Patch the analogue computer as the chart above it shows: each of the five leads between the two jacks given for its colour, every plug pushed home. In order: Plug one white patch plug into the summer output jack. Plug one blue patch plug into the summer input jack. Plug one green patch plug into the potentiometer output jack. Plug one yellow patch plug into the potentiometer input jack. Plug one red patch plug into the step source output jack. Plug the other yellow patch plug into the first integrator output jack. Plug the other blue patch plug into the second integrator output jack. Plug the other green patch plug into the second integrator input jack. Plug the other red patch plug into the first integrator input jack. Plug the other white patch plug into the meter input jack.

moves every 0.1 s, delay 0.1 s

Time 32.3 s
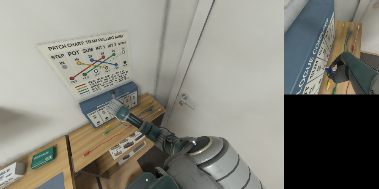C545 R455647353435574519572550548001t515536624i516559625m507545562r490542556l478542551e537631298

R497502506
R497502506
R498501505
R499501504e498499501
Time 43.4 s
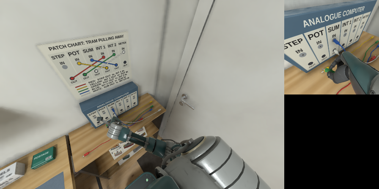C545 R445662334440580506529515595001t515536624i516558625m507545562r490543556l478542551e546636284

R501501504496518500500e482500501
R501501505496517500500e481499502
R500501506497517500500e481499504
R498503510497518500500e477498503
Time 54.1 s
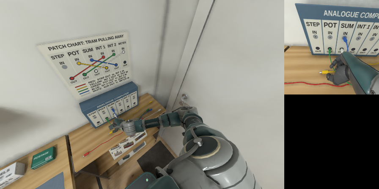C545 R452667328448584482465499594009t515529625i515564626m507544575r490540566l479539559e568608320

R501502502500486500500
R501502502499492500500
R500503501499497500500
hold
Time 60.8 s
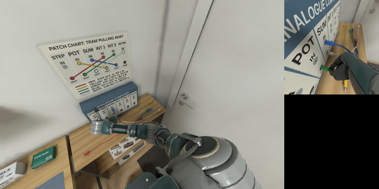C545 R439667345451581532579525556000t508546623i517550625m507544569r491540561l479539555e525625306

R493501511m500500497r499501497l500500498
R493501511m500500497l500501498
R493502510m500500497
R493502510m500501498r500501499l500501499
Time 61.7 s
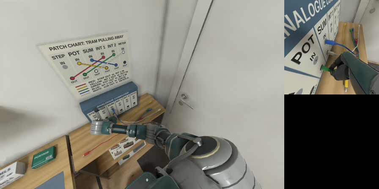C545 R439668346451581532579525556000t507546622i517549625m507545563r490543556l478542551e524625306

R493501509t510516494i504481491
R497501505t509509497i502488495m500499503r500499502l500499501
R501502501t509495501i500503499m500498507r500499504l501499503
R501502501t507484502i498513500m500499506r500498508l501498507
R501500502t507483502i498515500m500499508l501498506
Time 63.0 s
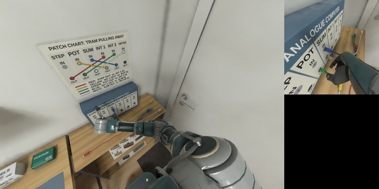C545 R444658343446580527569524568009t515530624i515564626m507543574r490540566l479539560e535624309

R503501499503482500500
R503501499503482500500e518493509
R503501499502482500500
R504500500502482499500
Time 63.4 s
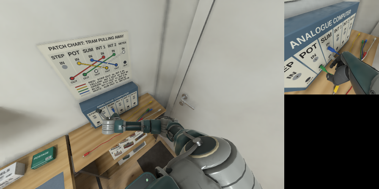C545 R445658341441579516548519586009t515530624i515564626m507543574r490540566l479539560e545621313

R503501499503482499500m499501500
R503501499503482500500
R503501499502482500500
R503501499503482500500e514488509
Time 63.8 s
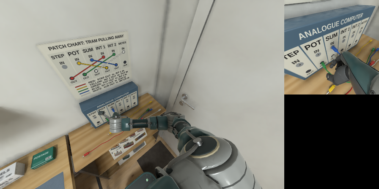C545 R446657339439579501520514597009t515530624i515564626m506544574r490540566l479539560e556616317

R502502499503482500500m500500501
R502503500502482500500
R503503499502482499500
R503503499503482499500
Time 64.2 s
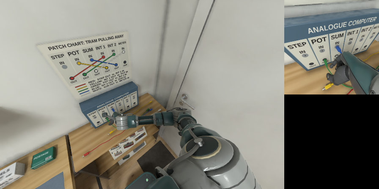C545 R447658337441580489494509599009t515530624i515564626m506543574r490540566l479539560e562609321

R503504499503482500500
R503505498503482500500
R504508496502482499500e506487508
R505512493502482499500e504488507
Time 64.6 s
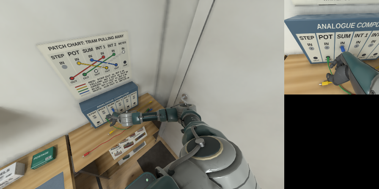C545 R449659335446581478467504594009t515530624i515564626m506544575r490540566l479539560e566604324

R506516492502482499500e503491505
R507518492502482500500e501493505
R506517494502484500500e499493505
R505514495502486500500e497494505
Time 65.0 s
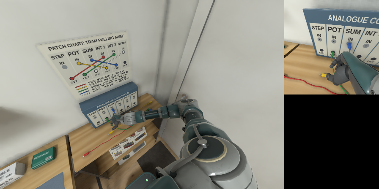C545 R451664331454583469446501584009t515530624i515564626m506544575r490540566l479539560e567600327

R503509497501491500500e498497503
Re499501500
hold
hold
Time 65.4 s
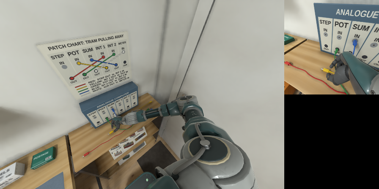C545 R453668329458584465435500576009t515530624i515564626m506544575r490540566l479539560e566597329

R500503502
hold
R499503502
R492510501
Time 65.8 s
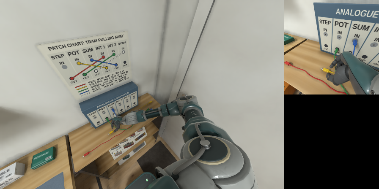C545 R452668329458584465435500576009t515530624i515564626m506544575r490540566l479539560e566597329

R485517501
R486520501
R492518502
R497515502
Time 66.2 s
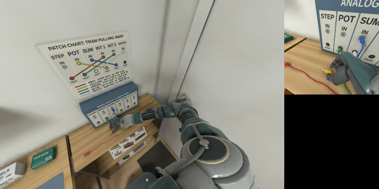C545 R448674329458584465435500576009t515530624i515564626m506544575r490540566l479539560e561601328

R500512502
R501508502
R500504502500499500500m500500499
hold
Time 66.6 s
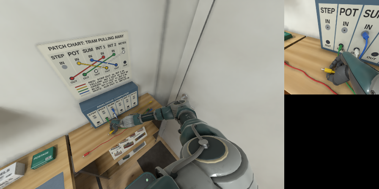C545 R447677329458584465435499576009t515530624i515564626m506544575r490540566l479539560e559604327

hold
R500503501t500502500i501497500
Rt500504500i501495500
Rt500504500i501494500
Rt499504500i500494500
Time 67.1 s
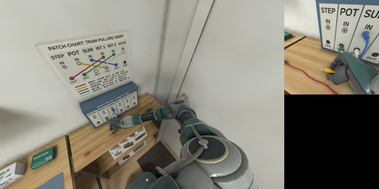C545 R447677329458584465435499576006t515531624i516561626m506544574r490540566l479539560e559604327

Rt499504500i500494500
Rt499501500i500498500
Rt500509498i501490497m500500499r500500499l500500499
Rt501517495i503483494m500500497r500500497l501500497
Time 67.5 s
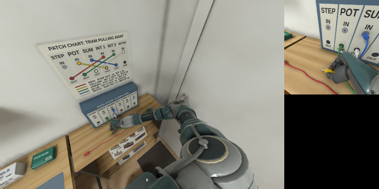C545 R447677329458584465435499576002t515533625i516557626m506544574r490540566l479539560e559604327

Rt502521492i504479491
Rm500500497r500500497l501501497
Rm500500497r500500497l501500498
Rm500500497r500500497l500500498
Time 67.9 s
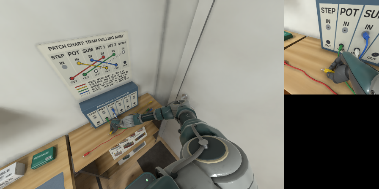C545 R447677329458584465435499576000t516534624i516555626m506544570r490540563l479540556e559604327

Rm500500497r500500497l500500498
hold
R500500502m500500497r500501497l500501498
R500489502
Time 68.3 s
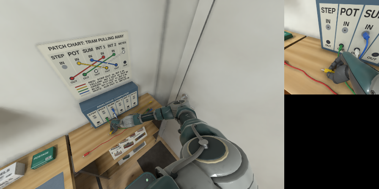C545 R447677329458584465435500576000t516534624i516555626m506544567r490540559l479540553e559603327

R500476502499501500500t501515496i503485495m500500497l500501498
R500472503499504500500t500510498i501490497m500500497r499501498e508492503
R500475504497508500500t500511497i501489496m500501498l500501499
R500483504495512500500t501514496i502486495r500501499
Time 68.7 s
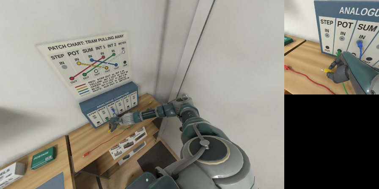C545 R447667329457583466438500579001t515534625i516556626m506544563r490541557l478541552e562600328

R501490503494515501500t501516495i503484494r500502499
R501491503494517501500t502518494i503482493
R501491504494517501500t502520493i503480492
R501492504494517501500t502521492i503479491
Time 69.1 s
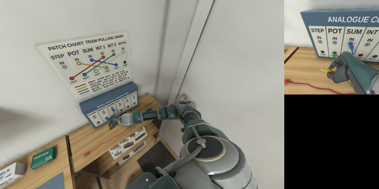C545 R447661331447579470461508592001t515534625i516556626m506545563r490543556l478542551e565604324

R501492504494517500500
R500492504494517500500e494510494
R500492503494517501500t502518494i503482493e492510495
R500492503494517501500t502512496i501487495
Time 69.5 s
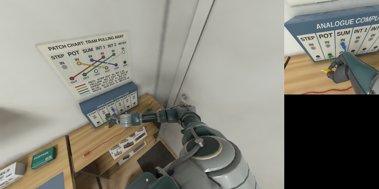C545 R447656332439576478486517598000t514535625i519556626m506545563r490543556l478542551e564608322

R501492503494517500500t502510497i499489496
R501491503494517500500
R500491503494516501500t503512497i501488496
R500492503494516501500t502511497i501489496
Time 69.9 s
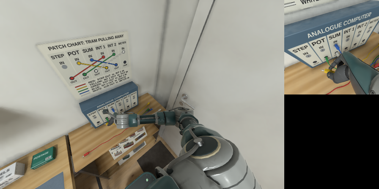C545 R448651333434574487510526596001t515534625i516556626m506545563r490543556l478542551e561612319

R500493503494517500500
R499493504494517500500e480510496
R499494504494517501500t502513496i502487495e479509496
R499495504494517501500t502511497i502489496e478510494
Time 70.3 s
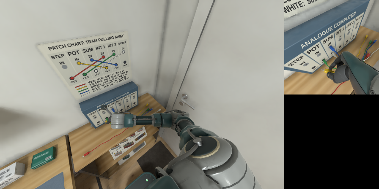C545 R447647334431572497531534589001t515534625i516556626m506545563r490543556l478542551e557615318

R499496504493517500500e477510493
R497496506493517500500e474509494
R495498508494517500500
R493501511494517501500
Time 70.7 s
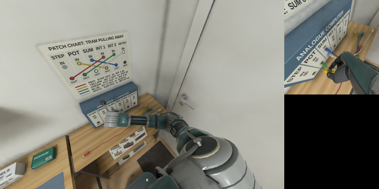C545 R446645337431572509554544572001t515534625i516556626m506545563r490543556l478542551e547619316

R492504513494517501500
R492507512495515500500
R493507510496512500500
R496505507497508500500
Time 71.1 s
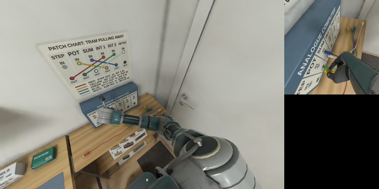C545 R443646341433572517567549556001t515534625i516556626m506545563r490543556l478542551e540621314

R498503504
hold
hold
hold
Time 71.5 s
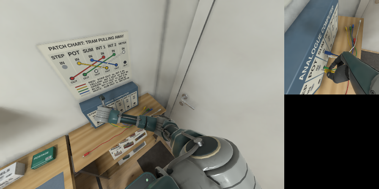C545 R442647342434572520570550552001t515534625i516556626m506545563r490543556l478542551e537621313

hold
hold
hold
hold
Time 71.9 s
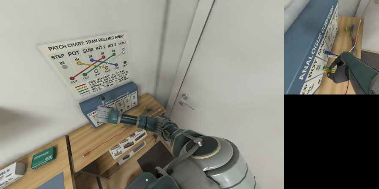C545 R442647342434572519570550552001t515534625i516556626m506545563r490543556l478542551e537621313

hold
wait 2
R500502503498503499500
R499501504496506497500
R497501503495507496500e479498500
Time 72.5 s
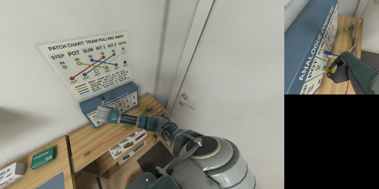C545 R442647342435574520572550549001t515534625i516556626m506545563r490543556l478542551e534621313

R497501504495506497500
R498501505497504498500t501511497
R498501506
R497501506
